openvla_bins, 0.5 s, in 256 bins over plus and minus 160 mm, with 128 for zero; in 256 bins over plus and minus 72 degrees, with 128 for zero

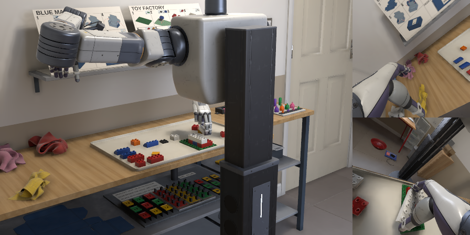R 132 50 1999, 2 96 27, 20 26 -94, 91, tips 14 -7 124, 23 99 125, 6 99 125, -10 42 56, -22 42 51. L -368 -143 1515, 2 96 27, 59 20 -78, 96, tips 15 12 123, 21 -106 124, 4 -106 125, -13 -107 122, -28 -104 102. Base. Camera 658, -3 -96 -27

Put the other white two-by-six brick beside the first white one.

122 142 103 128 92 118 204 128 128 128 128 128 128 128 128 128 128 128 128 128 128 128 128 128 128 128 128 128 255 128 128 128 128 128 128 128 128 128 128 128 128 128 128 128 128 128 128
